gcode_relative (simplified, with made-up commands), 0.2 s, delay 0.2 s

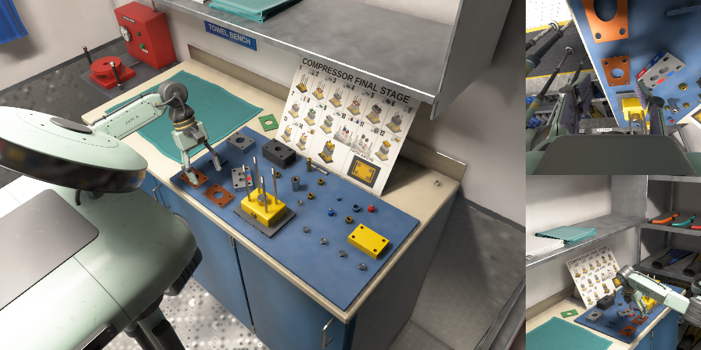R 506 190 98, -9 -37 -93, 98 -22 0, 71. Base. Camera 17 -549 912, 50 51 -70, 65 -75 -9

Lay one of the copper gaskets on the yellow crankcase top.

G91 G1 X0.2 Y-0.6 Z-1.1 A0.0 B0.1 C0.7 S70.8
